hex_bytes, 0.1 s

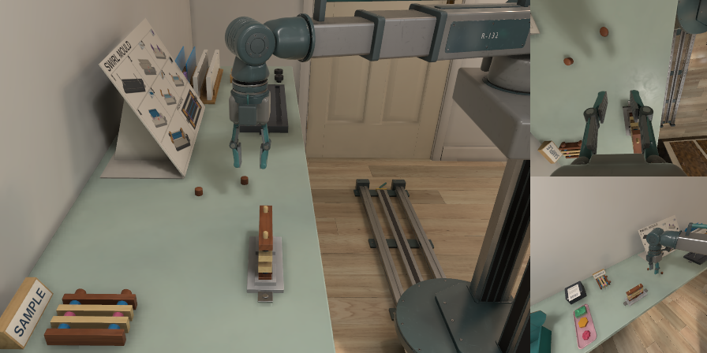R -24 438 820, 0 100 0, 100 0 -8, 37. Camera 554, 0 50 86, 100 -1 0

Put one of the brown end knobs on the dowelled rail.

8ED7C88BD7FC7EF81B9D3
